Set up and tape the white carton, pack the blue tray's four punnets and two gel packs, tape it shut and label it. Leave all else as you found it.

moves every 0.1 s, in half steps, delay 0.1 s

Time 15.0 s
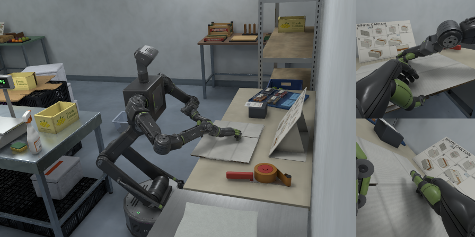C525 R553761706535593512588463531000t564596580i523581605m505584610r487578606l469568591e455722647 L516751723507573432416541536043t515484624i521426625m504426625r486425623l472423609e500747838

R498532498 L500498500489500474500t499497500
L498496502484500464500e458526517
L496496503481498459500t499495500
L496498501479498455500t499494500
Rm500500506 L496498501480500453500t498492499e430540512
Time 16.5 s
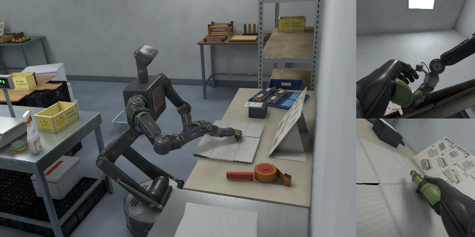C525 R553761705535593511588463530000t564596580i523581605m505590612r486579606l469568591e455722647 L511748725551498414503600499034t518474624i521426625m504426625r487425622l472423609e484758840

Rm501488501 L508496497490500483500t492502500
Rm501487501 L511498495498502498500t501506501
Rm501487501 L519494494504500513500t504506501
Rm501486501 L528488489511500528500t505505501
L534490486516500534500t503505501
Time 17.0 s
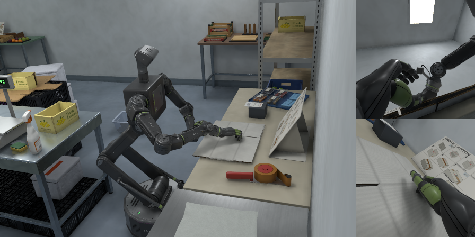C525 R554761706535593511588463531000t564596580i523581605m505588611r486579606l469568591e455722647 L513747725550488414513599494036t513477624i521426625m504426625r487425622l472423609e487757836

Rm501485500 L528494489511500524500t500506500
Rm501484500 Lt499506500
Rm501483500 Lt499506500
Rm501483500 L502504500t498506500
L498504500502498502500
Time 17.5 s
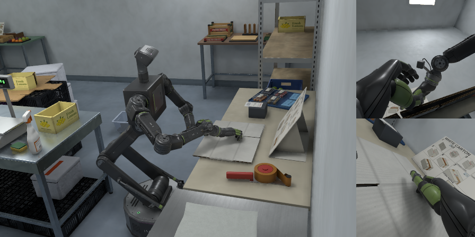C525 R554761706535593511588463531000t564596580i523581605m505588611r486579606l469568591e455721647 L517746723550503414497600501038t517479624i521426625m504426625r487425622l472423609e486757839

Rm501482499 L485500506504498513500t498506500
L468494512509498523500t498507500
Rm501483499 L466492512514496532500
L475492509516496536500t500499500
L487496504515498538500t501496500e433526506
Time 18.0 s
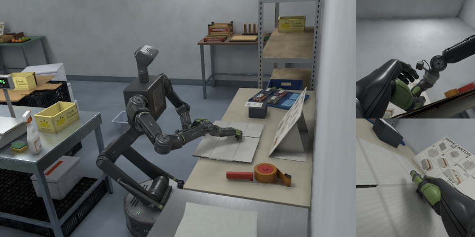C525 R554761706535593511588463531000t564596580i523581605m505583610r486579606l469568591e455721647 L513746724551517416481598508044t514485624i521426625m504426625r487425622l472423609e478760842

Rm500487501 L498500500515500540500
Rm500488502 L502500498515502540500e504500499
L506504497517502544500e568472502
Rm500489502 L508512497522500551500e603452497
L508516497523500555500e606446489
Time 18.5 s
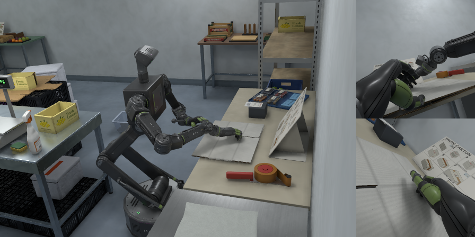C525 R554761706535593511588464531000t564596580i523581605m506582610r486579606l469568591e455721647 L511746725538546420446581521040t515481624i521426625m504426625r487425622l472423609e476761843

Rm499490502 L508518497524500553500e585454482
Rm499491503 L509518495522500549500e561466479
Rm500492503 L513512494516502536500e543474481
Rm500492503 L519506492509500521500e530480486
Rm500493503 L525502491505500511500
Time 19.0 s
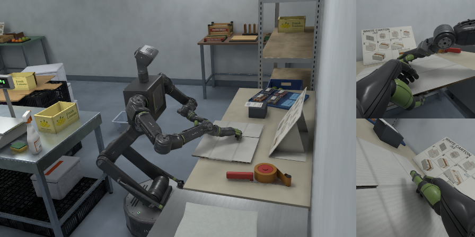C525 R553761706535593511588464531000t564596580i523581605m504582610r486579606l469568591e455721647 L513751724512571431417545533040t515481624i521426625m504426625r487425622l472423609e496750839

L526498489
Rm500494504 L523498491
L519500492500500498500
Rm501495504 L513500496497498492500t499497500
L506500497494498483500t498494500
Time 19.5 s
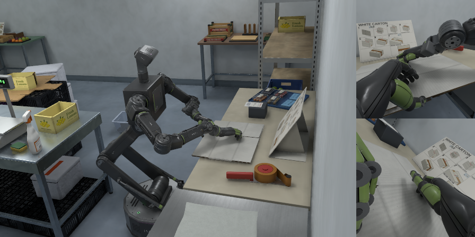C525 R553760706535593511588463531000t564596580i523581605m504582611r486579606l469568591e455721647 L518751722508573432415541534045t517486624i521426625m504426625r487425622l472423609e500747837

Rm501495503 L502500498489498472500t498491500
L500500500485498462500t497490500
Rm500495503 L500500500481498455500t497488499e445536518
L500502500480498451500t497487499
Rm500495503 L500502500480498451500t496485498
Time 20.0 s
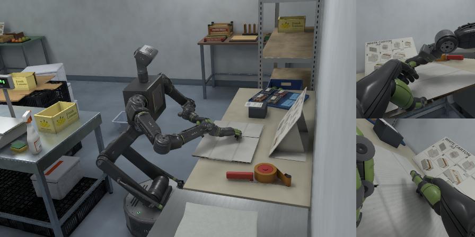C525 R553761706535593511588463531000t564596580i523581605m505584611r486579606l469568591e455721647 L517749723526561425429565528047t517488625i521425625m504426625r487425622l472423609e491753840

L500504500482498453500t494485498e431538504
Rm501494503 L502504500484498454500t493484498e452524500
L502504502482498453500t492484498e478512499
Rm502491503 L501504504480498451500
Rm502489502 L498502502478498447500t491486497
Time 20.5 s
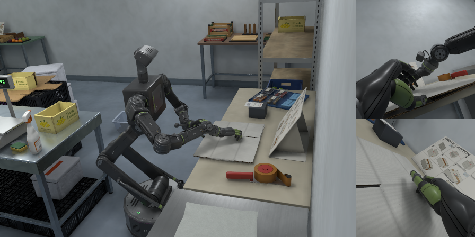C525 R553761705535593511588463531000t564596580i523581605m504589612r486579606l469568591e455721647 L515749723546533417462591515042t519483625i521425625m504426625r487425622l472423609e477760842

Rm502488501 L500502502478498447500t490488497
Rm502487501 L500504502478500449500t489492498
Rm502486500 L502502500482500453500t488496499
Rm501486500 L502502498485500460500t489499499
Rm501485500 L506500499490500471500t489502500
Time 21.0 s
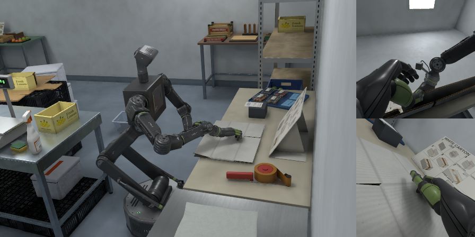C525 R553761705535593511588463530000t564596580i523581605m505589612r486579606l469568591e455722647 L512749724552496415505600498030t517471623i521425625m504426625r487425622l472423609e484759838

Rm501484500 L510498497492500483500t490505500
Rm501484500 L519496494498500498500t490507501
Rm501483499 L529492491506500513500t491510501
L538488487511500528500t494509500
Rm501483499 L534488486512500534500t498504500
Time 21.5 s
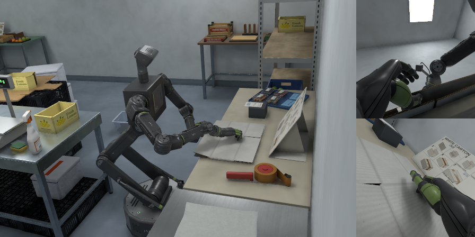C525 R554761706535593511588463531000t564596580i523581605m505587611r486579606l469568591e455722647 L515748723552489415513599495038t508478624i521426625m504426625r487425622l472423609e487758835

L519494492509500521500t500502500
Lt501500500
Rm501484500 Lt503497500
Rm501484500 Lt503496500
Lt504498500i500505500m500505500r500505500l500505500
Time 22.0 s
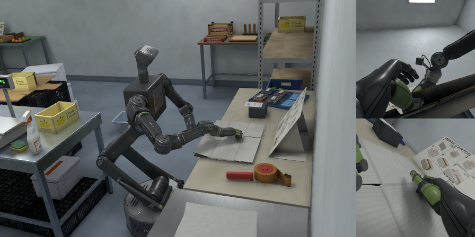C525 R554761706535593511588464531000t564596580i523581605m505585610r486579606l469568591e455721647 L520747722552503415496600502044t510485624i521425625m504426625r487425622l472423609e486758837

L500500498498500498500t504498500
Rm500486501 Lt504498500i500505500m500505500r500505500l500505500
L498500498499500496500i500505500m500505500r500505500l500505500
R488526501 L498502498i500505500m500505500r500505500l500505500
R488506499 L498502498499500496500t502498500i500505500m500505500r500505500l500505500
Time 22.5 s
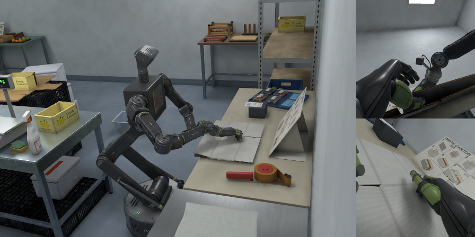C525 R554761706535593511588464531000t564596580i523581605m505583610r486579606l469568591e455721647 L520747722553502415498600501038t513485625i521432625m504432625r487432622l472429609e486758837

R488480499m501487501 L498502498i500505500m500505500r500505500l500506500
R490458497500500504500m500492500 L499502496497502496500i500505500m500505500r500505500l500506500
R491436495500502496500m500496500e496468485 L496502498i500505500m500505500r500505500l501506500
R479428487502508486500m499509500 L496502500498500498500i500505500m500505500r500505500l501506500
R464428480503514472500m499512500 L496502500498500498500i500505500m500505500r500505500l500506500
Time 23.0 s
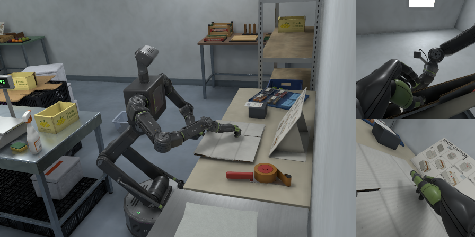C525 R552752705533594511589465530000t564596580i523581605m505571611r486579606l469568591e455716645 L519748721552500415501600500028t514483625i521440625m504440625r487440622l472438609e487758836

R446430467503522458500 L496502500499500496500i500505500m500505500r500505500l500505500
R434430460504526448500m500506499 L496502500499500496500i500505500m500505500r500505500l500505500
R433436456505530442500 L496502500i500506500m500505500r500505500
R433444456505530440500 L496502500498500498500t501489499i500503499m500501499r500505500l500504500
R434450460505530440500 Lt503475494i499508495m500503497
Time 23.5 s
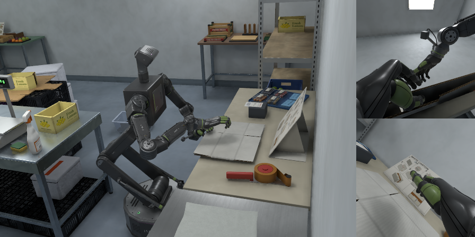C525 R539733696568573504572432511000t564596580i523581605m505584611r486579606l469568591e433724639 L519748721553498415503600499020t514482625i521447626m504448626r487447622l472446610e487758835

R440456462505528446500e421554523 L498500500498500498500t504462487i499515491m500506495
R444460465502526450500e434544526 L500498502t505462483i499515489m501508495
R446462465502526450500e444544529 L500498502498500498500t503472487i498515491m501505497
R453470472503522458500 Lt502471486i495520490m501509497r500502500l500502500
R476484485501512476500 Lt503472487i497522490
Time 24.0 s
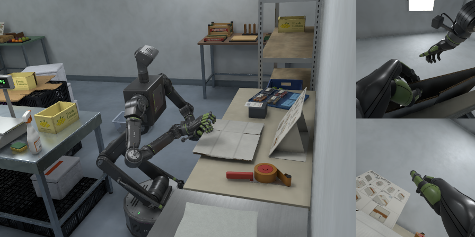C525 R524719684594531485531405494000t564596580i523581605m505584611r486579606l469568591e413738645 L519748721552496415505600499000t516463621i521451623m505451622r487451622l472449609e487758835

Lt503471486i498524488m499511495
R502500500 Lt504469485m498511495
hold
hold
hold
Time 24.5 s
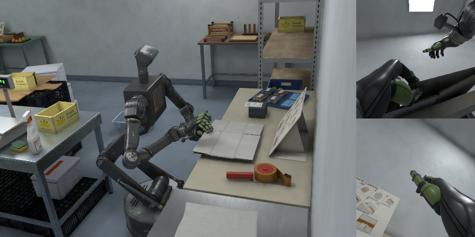C525 R521717682596522481520402492000t564596580i523581605m505584611r486579606l469568591e410740647 L519748721552496415505600498000t516465622i521452624m506453624r487452622l472451609e487758835

R500500504 L502500502
R501502504
hold
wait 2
Rt501499500i500500501
Rt510485510i499504509m500502503r500500501 Li497522488m500511493
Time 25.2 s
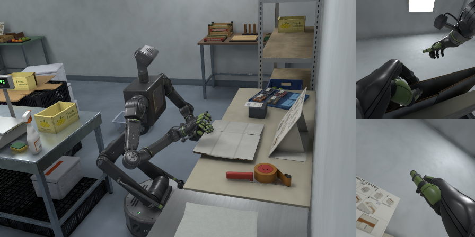C525 R521717682596522481520402492000t564596580i523581605m505584611r486579606l469568591e410741647 L519748721552496415505600498000t516465622i521452624m505453624r487452622l472451609e487758835

Rt510454529i498513518m500505506r501506507l500504505
Rt487425542i498524516m499516512r501516513l502515513
Rt446410533m499516510r501522513l503528513
Rt448436517i499509501m499511506r501518508l503531504
Rt461463500m500507502l502517499
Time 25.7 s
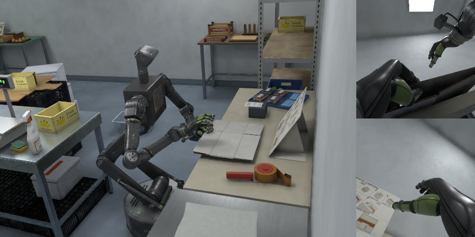C525 R521717682596522481520402492078t542511626i521606624m504601623r487599620l471592606e410741647 L519748721552496415505600498000t516465622i521453624m504453624r487452622l472451609e487758835

Rt485486497m500504502r500505500
Rt492494498m500503501l501502499
hold
Rr500501500l500502499
hold
R485502504500498498500t500509501i500486501m500490500r500489500l500492504 L500496502498500498500
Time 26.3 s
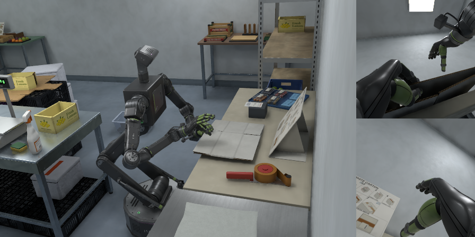C525 R521717682596522481520402492096t515487623i521606624m504606625r488606621l472603603e410741647 L519748721552496415505600498000t516465622i521453624m504453624r487452622l472451609e487758835

R448512514499492494500t500512501i500484501m500488500r500487500 L500490502497500494500
R417522522497486490500t500513501i500486500m500488500r500488500l500491504 L500484502497500492500
R410524525497484490500t500513500i500488500m500488500r500488500l500492503e432444480 L498482502497500492500
R418526524497486490500t500513500i500487500m500488500r500487500l500491502 L498482502495500489500
R431530524497486488500t500512500i500487500m500488500r500488500l500484502 L500482500495500489500
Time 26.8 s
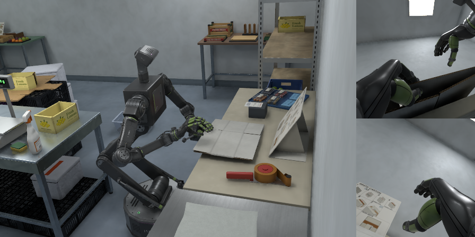C525 R506721686598516489515401495072t515502624i521587625m504592625r488591621l472593608e397733644 L519746721552492415510599496000t516465622i521453625m504454624r487453622l472451609e488757834

R439532523497488488500t500512500i500495500m500488500r500489500 L502482500495500489500
R449532518497492490500t500501500m500499500l500494500 L502482502495500489500
R460532515495494489500t501512498i500493499m500498499l500498500 L500484502495500491500
R474534511495494489500t500503500i500498500m500496500
R487536510497496490500t500503500m500495500
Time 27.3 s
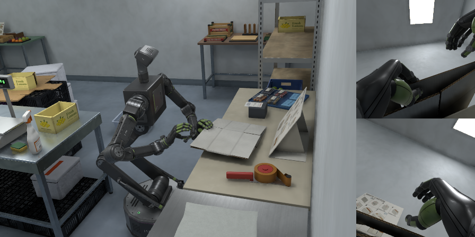C525 R491729691600505497505400498047t515516624i521575625m504580625r488576621l472578609e390727643 L519741721551484416519598493000t517465622i521452625m504454623r487453622l472451609e490756833

R501536512497498490500t500500501i500501500m500501500 L502498502500500498500
R508538515497500490500t501515497i500493499m500498499 Lt502468485i497523487m501511493
R515540524495502489500t499500500i500501500m500499500
R518542534495502491500t499496501i500502501 L500498502498500498500
R523540541495502491500i500504501
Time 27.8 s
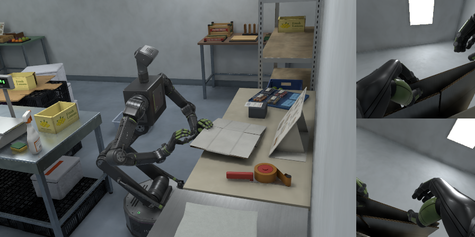C525 R491740695600495498495400501030t516528623i521570625m504575625r488575621l472577610e391739650 L519741721551484415519598493000t517465623i521452625m504455623r487453622l472451609e491756833

R527542546495504489500
R530546550497506490500
R529538544497506494500
R517520526
L500498500
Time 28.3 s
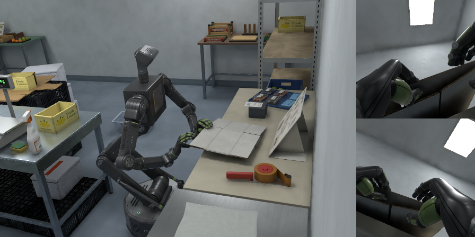C525 R498751706599485494485401505040t514519625i521574626m504575625r488575621l472577610e399755664 L519741721551484416519598493000t517465623i521452625m504455623r487453622l472451609e491756833

hold
hold
Lt501468485m501511492
Rt501506500i500496500m500497501r500497500l501498500
R508498499499504494500t501507500i500494500m500495501r500495500l501496500
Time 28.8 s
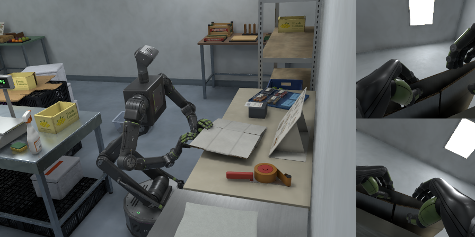C525 R498752707599485494486401506040t514519625i521574626m504575625r488575621l472577610e399756665 L519741721551483416519598493000t517465623i521452625m504455623r487453622l472451609e491756833

R520498498496510487500t500507500i500494500m500495500r500495500
R527500497495510489500t500506500i500494500m500494500r500495500l500496500
R527498495497508494500t500506500i500494500m500494500r500495500l500497500
R525498495497506496500t500505500i500494500m500494500r500495500l500496500 L500494502
R523498493498502498500t500505500i500494500m500494500r500495500l500495500 L502490502498500498500
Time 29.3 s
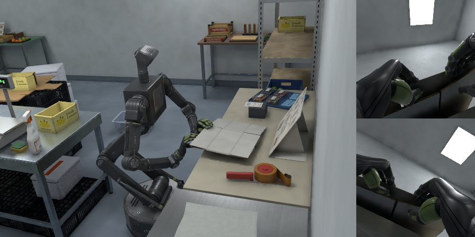C525 R504751706597477488479403510020t515530625i521564626m504566626r488567621l473571610e404759669 L519741721551484416519598493000t517465623i521452625m504455623r487453622l472451609e491756833

R517498494503500506500t500506500i500494500m500494500r500495500 L503482504499500496500
R510494499506500513500t500506500i500494500m500494500r500495500l500500499 L503476504497500494500
R504490500510500519500t500506499i500494499m500494499r500495500 L503472504
R504488499511500526500t500506499i500493499m500493499r500501500l500502500 L503470506497500496500
R505488495504500533500t500505500i500494500m500494500r500502500 L503470506497500494500
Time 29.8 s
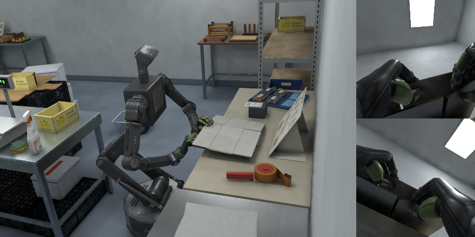C525 R507750705598489487489401505003t515538625i521555625m504557626r488561622l473569609e405759668 L520736722551481416522597492000t516466623i521452625m504455623r487453622l472451609e492755834

R507488491493502537500t501511496i500495498m500497498r500498499 L503474504
R510488485476502545500t503526488i499489494m500493496l500499500 L502484502
R510488481463500552500t506539477i498482489m501489493r500495498l500498500
R506490487471498537500i498481490r500495498e470472478 Lt501468485m501511492
R500494496i498479489m501487493l500498500 L500498502
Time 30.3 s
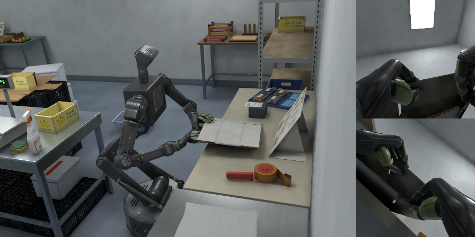C525 R510749702596525484528407522000t516541624i522553625m504556625r488559621l473568609e395752661 L520732723550479416524597491000t516466623i521452625m504455623r487453622l472451609e493754834

R500498498498500502500r500499500l500498500
Rt504536478m500488494l500498500
R500498498l500498500
R500498498500502500500
Rr501498500l500498499
hold
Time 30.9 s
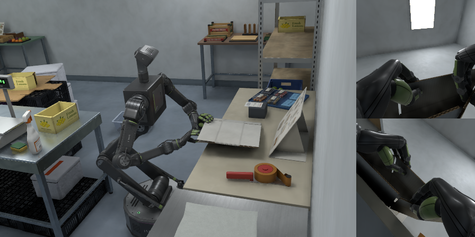C525 R510749702595527484530408525000t515542624i521553625m504556625r487558620l473565609e394750660 L520732722550479416524597490000t516466623i521452625m504455623r487453622l472451609e494753834

Rt504531483i499481491m501489495l500498500
Rt501514494i499492497m500495498r499500500l500500501
Rt500499500i500501500m500501500r499501500l500502501
Rt500497500i501503500m500503500r499503500l500505500
Rt500496500i501505500m500505500r500505500l500506500
Rt500494500i501506500m500506500r500506500l500504500
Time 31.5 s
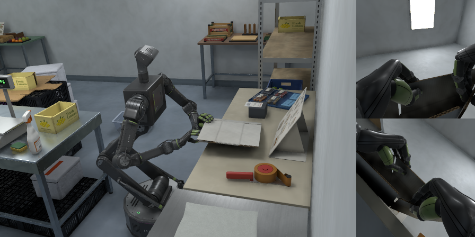C525 R510749702595527484531408525003t515539624i520555625m504557625r487559621l473566609e394750660 L520732723550479416524597490000t516466623i521452625m504455623r487453622l472451609e493753834

Ri500506500m500503500r500502500l500498500 Lt500469485
Rr500499501l500495500
hold
R504500499500494498500i500499500m500499500
R511500495500486498500t500499500
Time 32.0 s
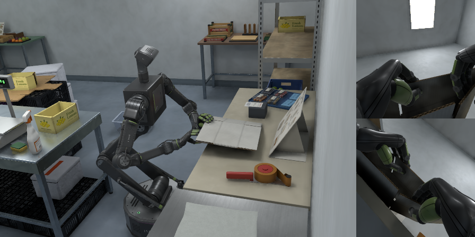C525 R510749701595527484531408525014t515533624i521563625m504562625r487562622l473565609e394750660 L520732723550479416524597491000t516466623i521452625m504455623r487453622l472451609e493753834

R513500492500484498500
R515500490500484496500
R515500490500482496500
R513502492498482498500
R509500495
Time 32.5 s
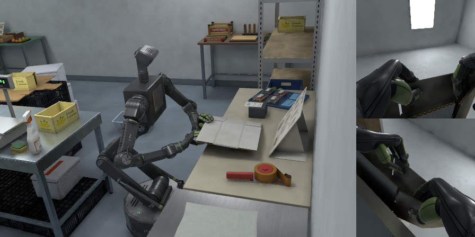C525 R513749699597524498524407528014t515532624i521561625m504562625r487562622l473564609e399745653 L520732723550480416524597491000t516466623i521452625m504455623r487453622l472451609e494753834

R502500498500496500500m501499500
hold
hold
R497496506502502500500t500502500i500498500m500500501r500496500l500496500
R495496507504504502500t500504500i500496500m499500500r500494500l500495500
